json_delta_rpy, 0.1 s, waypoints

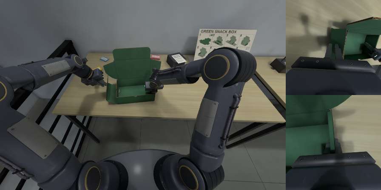R 551 -113 23, 44 1 -90, 3 -100 0, 10. L 544 196 110, 27 -35 -90, 3 -93 37, 9. Base. Head -5 52. Camera 45 -5 615, 61 -5 -79, -9 -100 0

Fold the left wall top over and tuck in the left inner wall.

{"right": {"position": {"x": 2.1, "y": -0.7, "z": -15.0}, "rotation": {"roll": 0.0, "pitch": -1.6, "yaw": -0.2}, "grip": 0.08}, "left": {"position": {"x": 0.5, "y": -37.4, "z": 9.7}, "rotation": {"roll": 7.6, "pitch": -4.2, "yaw": 1.2}, "grip": 0.44}, "base": {"forward": -0.1, "left": 0.1, "turn_left": 0.0}, "head": {"pan": 0.6, "tilt": 0.3}}
